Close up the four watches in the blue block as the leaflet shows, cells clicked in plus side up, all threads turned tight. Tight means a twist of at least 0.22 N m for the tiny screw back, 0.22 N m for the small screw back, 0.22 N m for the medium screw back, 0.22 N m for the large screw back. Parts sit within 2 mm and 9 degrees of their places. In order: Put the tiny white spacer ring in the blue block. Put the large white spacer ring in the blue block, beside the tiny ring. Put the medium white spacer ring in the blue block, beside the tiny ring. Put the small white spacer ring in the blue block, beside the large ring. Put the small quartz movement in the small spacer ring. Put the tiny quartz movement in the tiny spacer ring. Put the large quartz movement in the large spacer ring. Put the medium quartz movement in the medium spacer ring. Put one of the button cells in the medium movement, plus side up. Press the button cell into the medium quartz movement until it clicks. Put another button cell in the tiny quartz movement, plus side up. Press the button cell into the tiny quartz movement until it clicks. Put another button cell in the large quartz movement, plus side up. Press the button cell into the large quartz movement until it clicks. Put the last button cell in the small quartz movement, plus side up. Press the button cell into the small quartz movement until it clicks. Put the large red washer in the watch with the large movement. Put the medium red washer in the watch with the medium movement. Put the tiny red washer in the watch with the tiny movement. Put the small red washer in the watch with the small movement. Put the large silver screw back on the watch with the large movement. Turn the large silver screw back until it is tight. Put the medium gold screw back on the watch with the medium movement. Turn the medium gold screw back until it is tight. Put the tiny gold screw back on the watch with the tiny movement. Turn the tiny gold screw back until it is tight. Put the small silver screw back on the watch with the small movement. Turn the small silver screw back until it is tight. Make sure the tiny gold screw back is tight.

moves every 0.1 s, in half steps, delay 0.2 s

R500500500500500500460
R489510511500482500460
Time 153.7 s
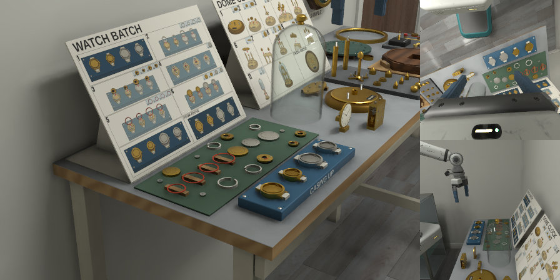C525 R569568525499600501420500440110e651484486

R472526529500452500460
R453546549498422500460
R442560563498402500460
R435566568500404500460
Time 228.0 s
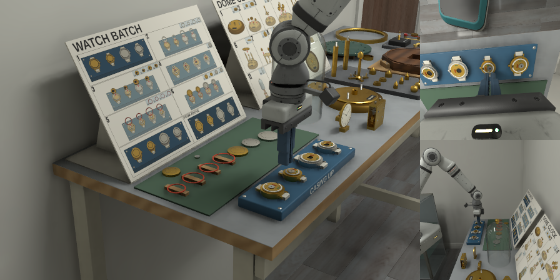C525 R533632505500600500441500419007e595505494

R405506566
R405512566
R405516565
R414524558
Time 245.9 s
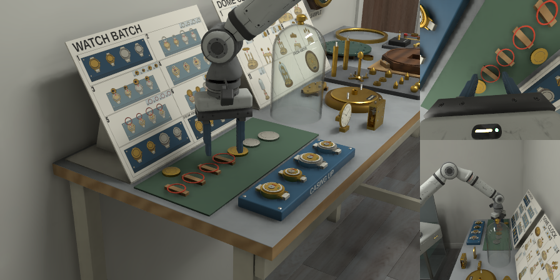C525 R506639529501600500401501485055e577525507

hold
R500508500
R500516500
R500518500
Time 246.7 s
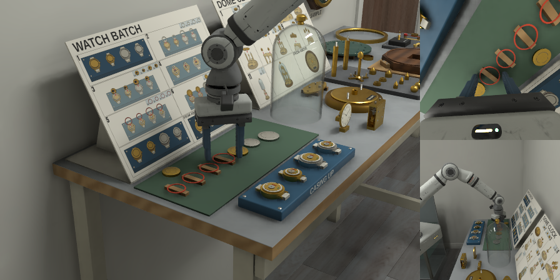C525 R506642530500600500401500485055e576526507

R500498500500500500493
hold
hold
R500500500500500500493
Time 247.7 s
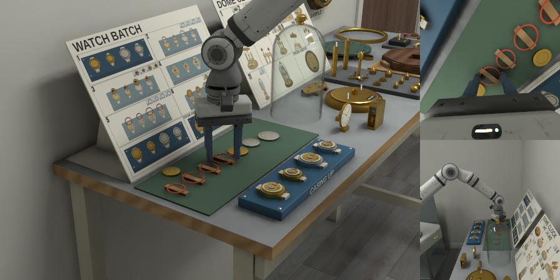C525 R506642529500600500401500485047e576526507

hold
R500488500
R504474501
R519464496
R537462491
R561466484
R579472480
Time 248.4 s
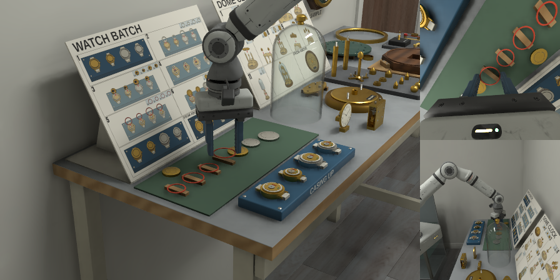C525 R506639529500600500401500485047e578523507

R590480477
R592486475
R594494476
R592498475
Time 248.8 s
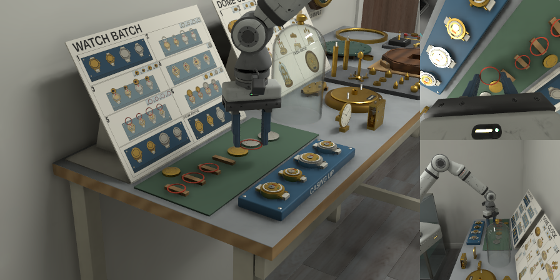C525 R522632525500600500401500485047e589511504

R585500479500500498493
R561502484
R529502494
R506502499500500500493
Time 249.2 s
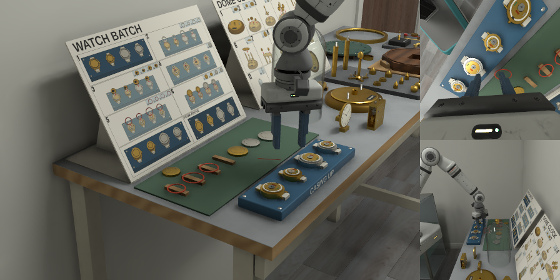C525 R541631520500600500401500485041e599503501

hold
R498500500500500500493
R498498500
R500500500500500500493
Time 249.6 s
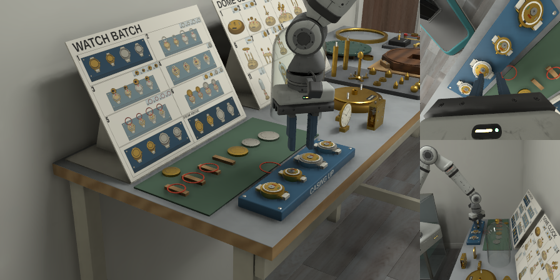C525 R545632519500600500401500485027e601501500

hold
R500500500500500500495
hold
R500500500500500500497
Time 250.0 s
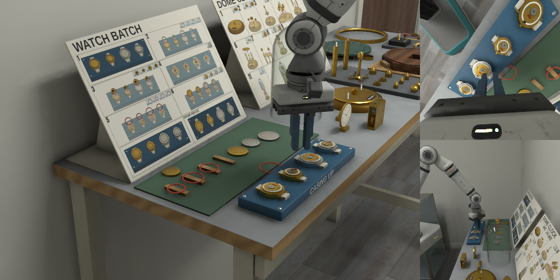C525 R544632519500600500401500485013e601501500

R500498500500498500540
R492484501500486500540
R477470503500470500540
R455482506500456500540
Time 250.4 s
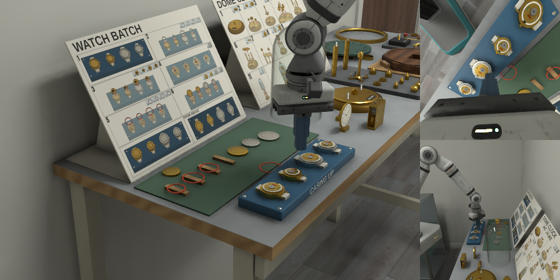C525 R544632519500600500401500485000e601501500

R436510510500446500539
R440542511498442500500
R459556507498444500500
R481552504500450500500
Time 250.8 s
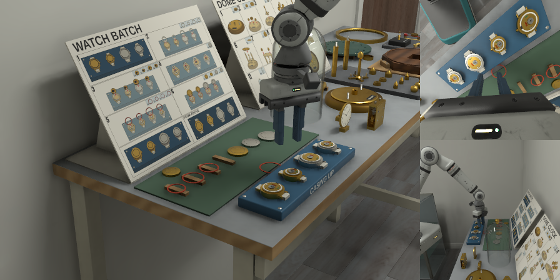C525 R536629520500600500410500457034e598504501

R490540501500460502500
R496522499500476502500
R500508500500490500500
hold
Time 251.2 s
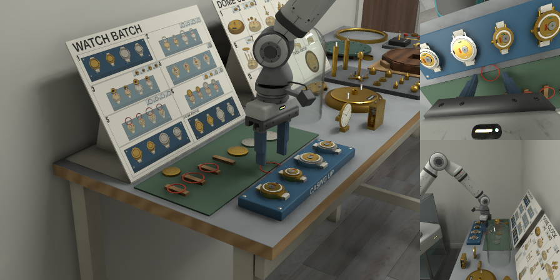C525 R530639521501600500431500428055e589511503

hold
R502508500
R502516500
R502518500500500502500
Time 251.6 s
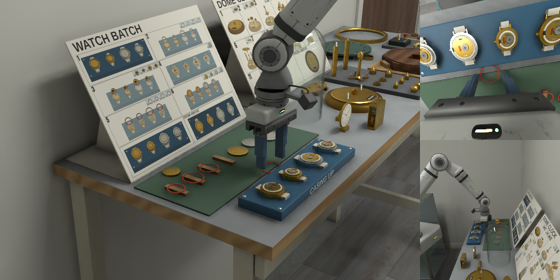C525 R530641521501600500434500425055e588512503

R500512500
R502506500
R500502500
R500500500500500500493
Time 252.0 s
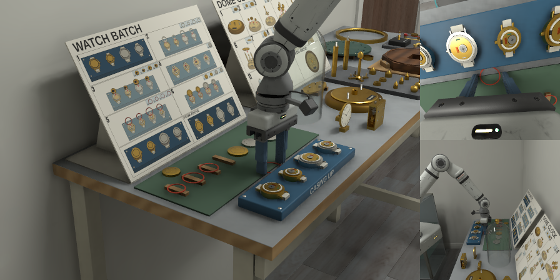C525 R530644521500600500434500425055e587513504

hold
hold
R500500500500500500493
hold
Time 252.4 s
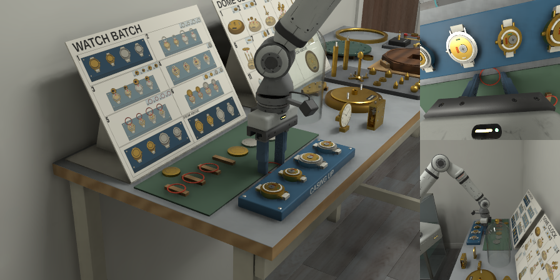C525 R530644521500600500434500425048e587513504

R500502500500502500493
R500504500500502500493
hold
R500504500500498500493
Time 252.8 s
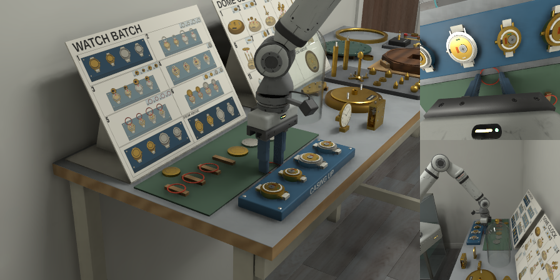C525 R530643521499600500433500425037e587513504

hold
R500504498500500500493
hold
R500502500500500498493
